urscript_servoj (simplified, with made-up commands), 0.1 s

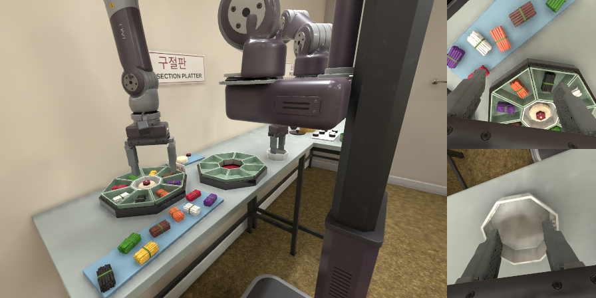R joints 38 60 29 119 0 -28 -29, 223 -313 41, 0 0 -100, 15 99 0, 55. L joints 23 37 23 125 2 -5 -71, 301 293 150, 0 0 -100, 72 70 0, 91. Torso joints 899. Base. Camera -167 553 372, 61 -72 -33, -77 -63 -4
right: servoj([0.6556, 1.0453, 0.5051, 2.0717, -0.0037, -0.4867, -0.5026])
right: rq_move(107)
left: servoj([0.4077, 0.6487, 0.4098, 2.1739, 0.0318, -0.0920, -1.2369])
left: rq_move(9)
set_torso([0.899])
set_base([0.000, 0.000, 0.0000])

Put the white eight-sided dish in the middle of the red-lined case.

right: servoj([0.6567, 1.0905, 0.5126, 2.0294, -0.0045, -0.4987, -0.5030])
left: servoj([0.4082, 0.6487, 0.4102, 2.1742, 0.0310, -0.0927, -1.2365])
set_base([0.000, 0.000, 0.0002])
